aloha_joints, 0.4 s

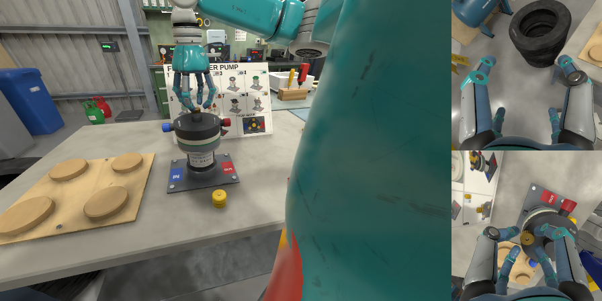R joints 36 67 -28 114 -102 104 115, 399 -370 198, 0 -1 -100, -34 94 -1, 37, tips 0 -25 123, 25 0 123, 0 25 123, -25 0 123. L joints 79 87 -82 140 -136 68 25, 450 313 284, 71 5 -71, 37 -88 30, 122, tips 0 68 123, 68 0 123, 0 -67 124, -68 0 123. Torso joints 532. Base. Head -58 35. Camera 123 -75 324, 43 -70 -57, -85 -53 0
[1.382, 1.516, -1.432, 2.452, -2.367, 1.194, 0.437, 0.97, 0.000, 0.068, 0.123, 0.068, 0.000, 0.123, 0.000, -0.067, 0.124, -0.068, 0.000, 0.123, 0.632, 1.165, -0.485, 1.989, -1.783, 1.813, 2.002, 0.29, 0.000, -0.025, 0.123, 0.025, 0.000, 0.123, 0.000, 0.025, 0.123, -0.025, 0.000, 0.123, 0.532, 0.000, 0.000, 0.000, -1.013, 0.609]

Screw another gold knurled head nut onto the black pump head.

[1.381, 1.515, -1.432, 2.452, -2.369, 1.194, 0.438, 0.97, 0.000, 0.068, 0.124, 0.068, 0.000, 0.123, 0.000, -0.067, 0.124, -0.067, 0.000, 0.124, 0.495, 1.366, -0.370, 2.140, -1.780, 1.758, 1.674, 0.32, 0.000, -0.027, 0.123, 0.026, 0.000, 0.123, 0.000, 0.027, 0.123, -0.027, 0.000, 0.123, 0.533, 0.000, 0.000, 0.000, -1.011, 0.610]
